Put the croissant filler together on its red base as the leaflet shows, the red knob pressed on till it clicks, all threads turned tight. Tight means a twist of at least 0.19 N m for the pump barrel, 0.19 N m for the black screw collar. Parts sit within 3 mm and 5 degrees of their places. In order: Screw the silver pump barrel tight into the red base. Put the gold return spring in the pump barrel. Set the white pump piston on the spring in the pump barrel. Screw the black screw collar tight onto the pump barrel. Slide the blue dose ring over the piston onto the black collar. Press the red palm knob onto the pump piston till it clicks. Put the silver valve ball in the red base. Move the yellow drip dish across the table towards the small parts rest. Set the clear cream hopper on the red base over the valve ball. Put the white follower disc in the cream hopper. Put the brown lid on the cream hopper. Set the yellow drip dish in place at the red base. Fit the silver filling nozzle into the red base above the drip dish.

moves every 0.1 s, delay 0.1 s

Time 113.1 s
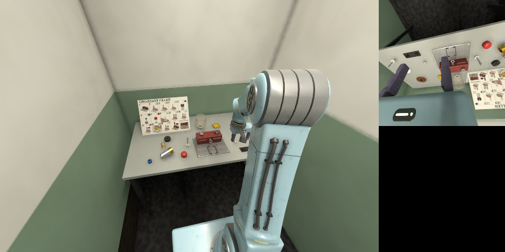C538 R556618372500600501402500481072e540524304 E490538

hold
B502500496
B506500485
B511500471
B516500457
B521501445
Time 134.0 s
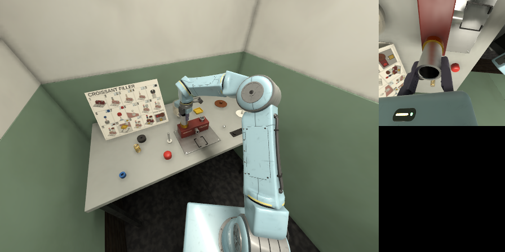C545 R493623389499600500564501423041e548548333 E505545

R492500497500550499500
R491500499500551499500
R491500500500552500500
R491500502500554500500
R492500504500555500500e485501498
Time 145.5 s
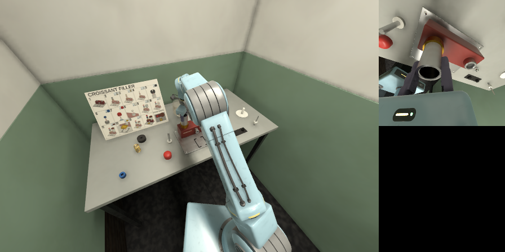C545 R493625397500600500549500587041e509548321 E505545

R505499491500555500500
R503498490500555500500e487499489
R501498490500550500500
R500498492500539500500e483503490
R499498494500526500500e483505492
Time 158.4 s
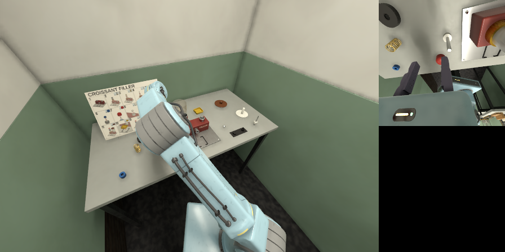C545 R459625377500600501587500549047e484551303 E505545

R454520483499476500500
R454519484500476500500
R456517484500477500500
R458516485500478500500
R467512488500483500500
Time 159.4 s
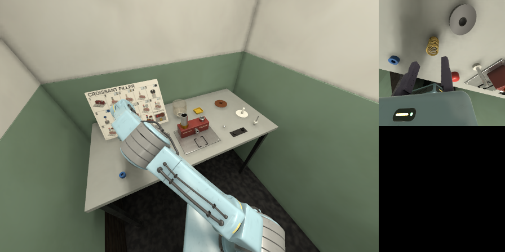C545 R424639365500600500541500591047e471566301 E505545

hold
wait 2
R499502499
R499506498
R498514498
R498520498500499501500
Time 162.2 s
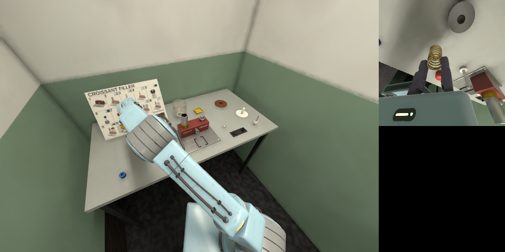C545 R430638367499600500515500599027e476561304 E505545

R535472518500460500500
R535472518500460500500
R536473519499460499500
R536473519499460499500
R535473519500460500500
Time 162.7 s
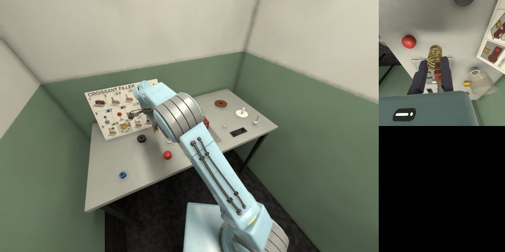C545 R451622378500600499439500579027e492550310 E505545

R535473518500459500500
R535474518500460500500
R536475518500460500500
R537478516500460500500
R535485513499462500500
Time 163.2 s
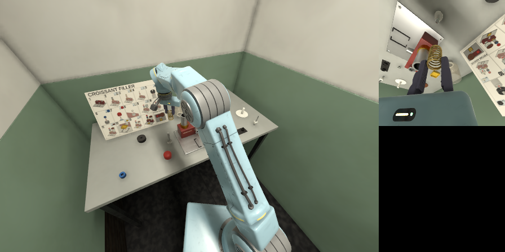C545 R470608388500600500401500515027e508544316 E505545

R533491510499466500500
R529497507500472500500
R522501503500479500500
R513502501500487500500
R507501501500494500500
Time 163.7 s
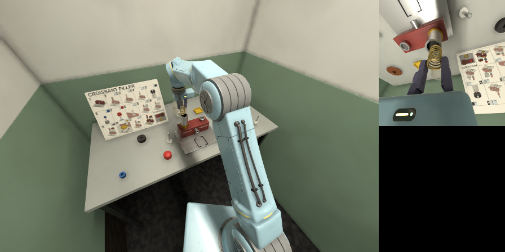C545 R485605392500600499407499463027e519541319 E505545

hold
hold
hold
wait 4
R500502500501500500500
R501504500
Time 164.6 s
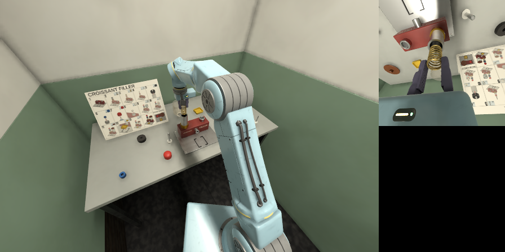C545 R486605392500600499408500461027e521540319 E505545

R501506499
R501507500501500500500
R500508500
R500507500
R500505500
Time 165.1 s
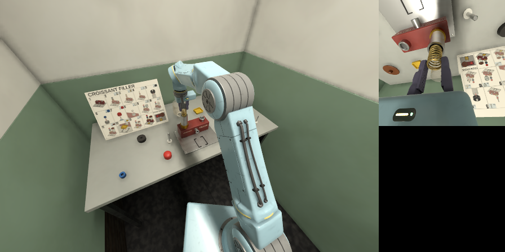C545 R487609392500600501408500460027e521540319 E505545

hold
hold
R500500500
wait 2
R500502500
R500506500
R500511500
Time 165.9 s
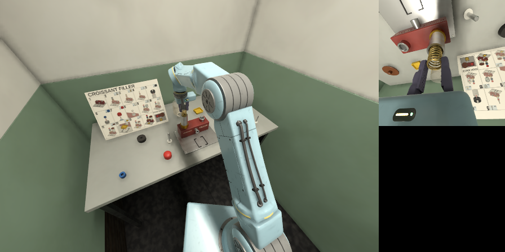C545 R487610392500600501408500461027e521540319 E505545

R500514500
R500513500499500501500
R500510500
R500506500
R500503500
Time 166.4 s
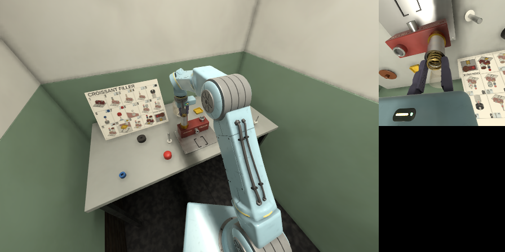C545 R487616392499600500408499461027e520542320 E505545

hold
hold
hold
R500500500500500500511
hold
R498500499
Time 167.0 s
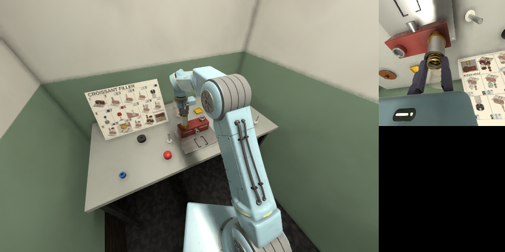C545 R487617392499600500408499461030e520542321 E505545

R497500499
hold
hold
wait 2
R500499500
R499496499
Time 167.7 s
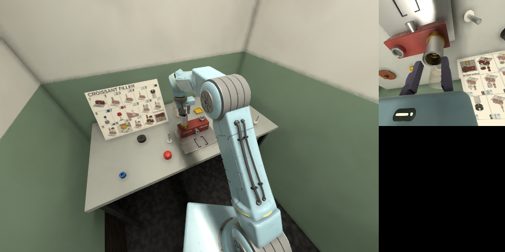C545 R486617391499600500408499461039e520542321 E505545

R496491498
R491488496500499500491
R482489492500497500500
R473493487500495500500
R468505483500494500500
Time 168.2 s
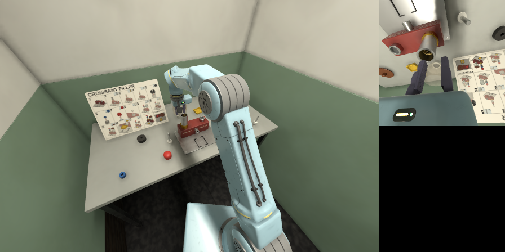C545 R480612389499600500409499458029e519541319 E505545

R468518481500494500500
R475531481500493499500
R483539481500493499500
R488538484500494500500
R492530488500496500500
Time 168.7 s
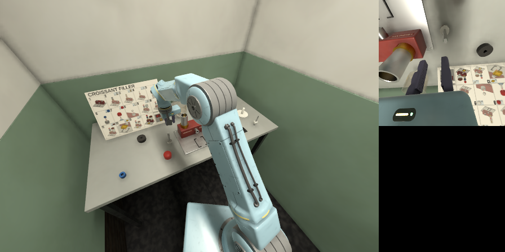C545 R467626379500600500415500447029e512543317 E505545

R496518493
R498510496500499500500
hold
R500501499
hold
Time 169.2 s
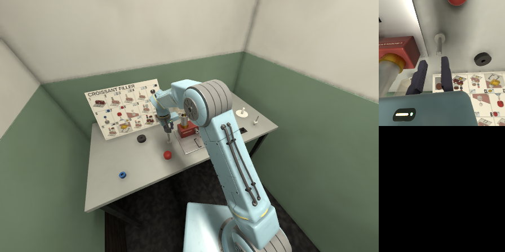C545 R465633376500600500417500445030e510545318 E505545

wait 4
R500503500
R500507500501499500500
R499514499
R498519499
R499520499
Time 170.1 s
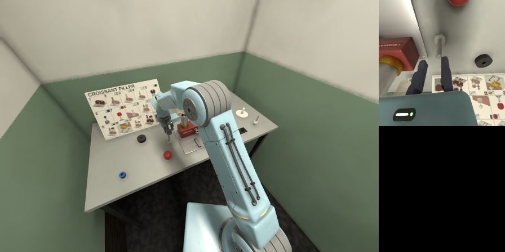C545 R465637375500600500417500444030e509545319 E505545

R500517499
R500511500
R500505501501500501488
R502502501
R502500501500500500500
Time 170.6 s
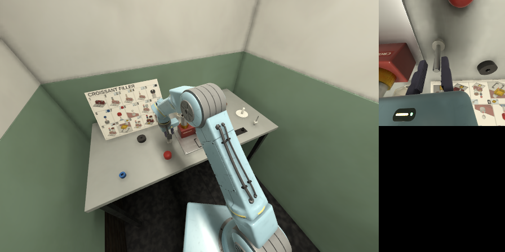C545 R465644375499600501417500444029e507548321 E505545

R501500501
hold
hold
R500500500500500500482
hold
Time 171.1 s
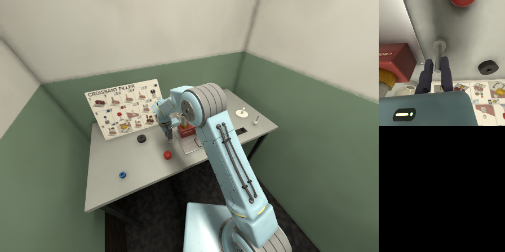C545 R465644376499600501417500444017e508548321 E505545

hold
hold
hold
hold
hold
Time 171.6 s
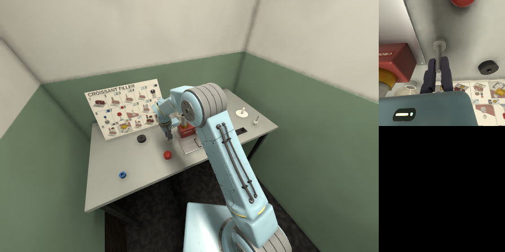C545 R465644376499600501417500444010e508548321 E505545

hold
R500498500
R500496500
R500489500
R500481500
R501472500
R502466502
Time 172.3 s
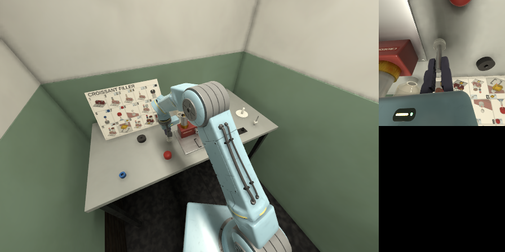C545 R465638376499600501417500444010e509546319 E505545

R503459504
R505456506500499500500
R508453509500498500500
R511452513
R517454516500498500500
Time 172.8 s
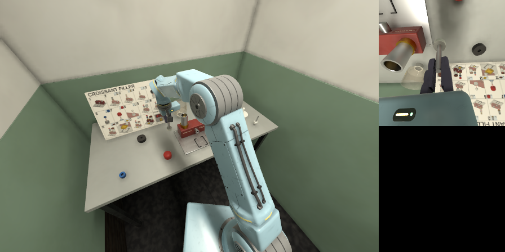C545 R468618378499600501418500443010e513540315 E505545

R523459518499498499500
R529470519499498499500
R533480520500498500500
R532491518500498500500
R525498514500498500500
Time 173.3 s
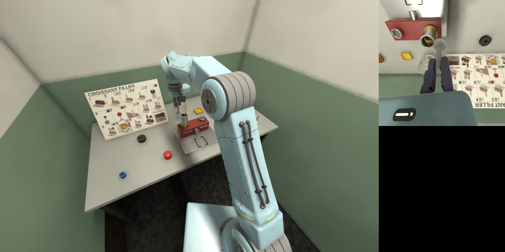C545 R481598388500600500420500440010e520539316 E505545

R515502509
R508502504
R503501501
hold
hold
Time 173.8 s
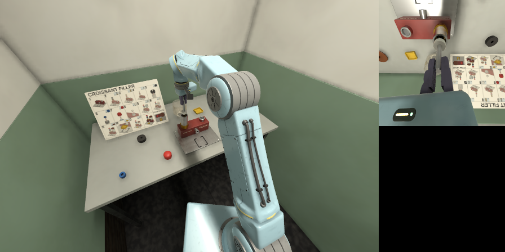C545 R489598392500600500421500438010e524539318 E505545

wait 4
R500501500
R499503500
R499505501
R499506501
R500506500
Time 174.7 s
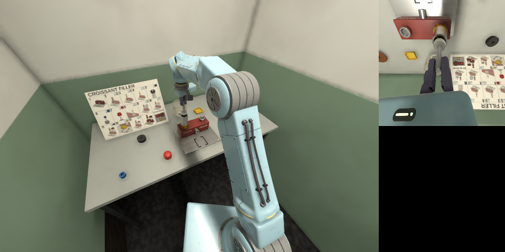C545 R489600393500600501421500438010e523539319 E505545

R500506499
R500506500500500501500
R500505500
R501505500
R500506500
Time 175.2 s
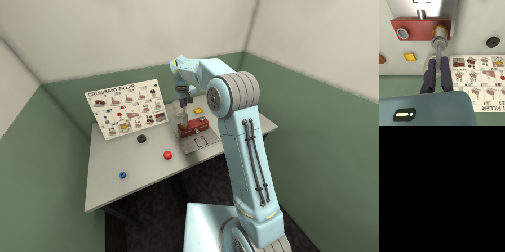C545 R489603393499600500421499438010e524540319 E505545

R500506500
R500505500
R500505500
R500506500
R500506500
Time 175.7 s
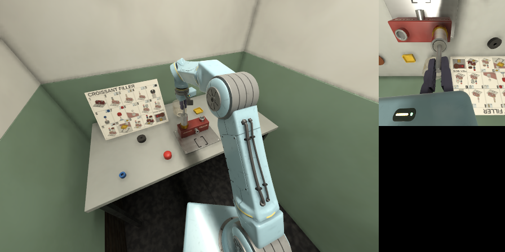C545 R489606393499600500421499438010e524540320 E505545

R500505500
R500504500
hold
hold
hold
R500500500500500500511
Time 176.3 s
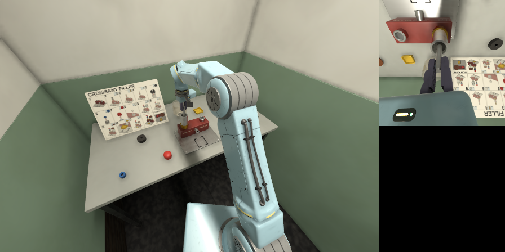C545 R489608393499600501421500438010e524540320 E505545

hold
R498500499
R497500498
hold
hold
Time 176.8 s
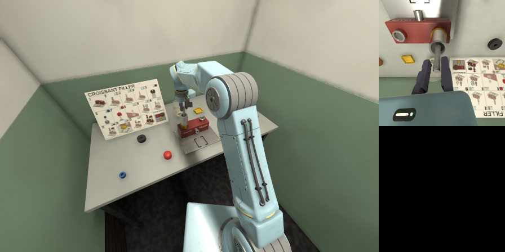C545 R488608392499600501421500438022e523540320 E505545

hold
R500498500
R500496500
R500489500
R499483500500499500500
R497480499500496500500
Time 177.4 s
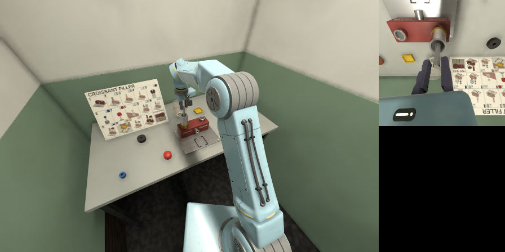C545 R488606392499600501421500438022e523540319 E505545

R492483498500492500540
R483494496500484500540
R474508494500476500540
R466522493499469500537
R461531491499463500500
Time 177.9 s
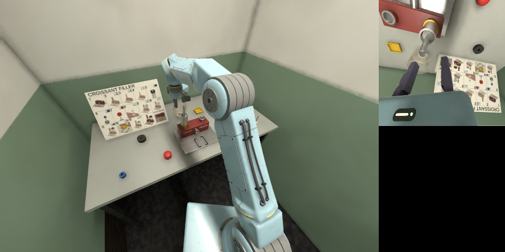C545 R481601390499600501438500422049e521540319 E505545

R458535491500461500500
R458536490501461500500
R458537490500460500500
R457538490500459500500
R457537490500460500500
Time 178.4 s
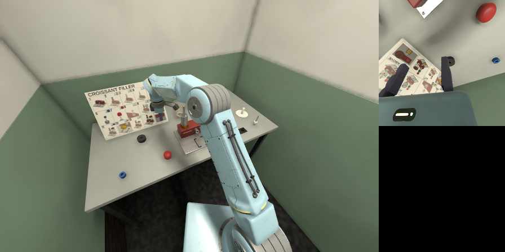C545 R456622385500600499514499401072e512550325 E505545

R457536490500460500500
R458536491500461500500
R461535491500463501500
R468527492500469501500
R475521494500476500500
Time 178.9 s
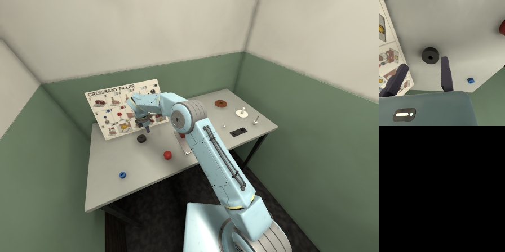C545 R434641379500600499576500435072e498566331 E505545

R485513497500486500500
R492507499500493501500
hold
hold
R500500500500500500500
hold
